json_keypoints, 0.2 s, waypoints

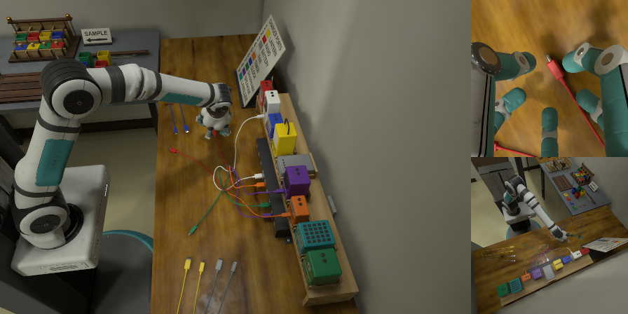R 541 366 63, -5 43 -90, 11 -89 -44, 55, tips 0 -34 147, 32 -11 147, 21 30 147, -21 30 147, -31 -10 147. Base. Camera 509 -464 906, 8 62 -78, 99 -12 1
{"arm": {"points": [547.5, 313.9, 170.9, 537.0, 399.7, 79.5, 545.1, 332.5, 46.5], "thumb": [0.0, -33.6, 146.6], "index": [31.8, -10.5, 146.9], "middle": [21.3, 30.2, 147.1], "ring": [-21.2, 29.6, 147.1], "little": [-31.3, -10.5, 146.7]}, "base": [0.0, 0.0, 0.000]}

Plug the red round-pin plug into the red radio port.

{"arm": {"points": [547.6, 316.7, 172.4, 537.3, 400.0, 79.2, 545.2, 334.3, 48.3], "thumb": [0.0, -33.3, 146.6], "index": [32.7, -11.0, 146.9], "middle": [20.3, 28.0, 146.6], "ring": [-20.8, 28.7, 147.0], "little": [-32.3, -10.7, 146.7]}, "base": [0.0, -0.6, 0.000]}
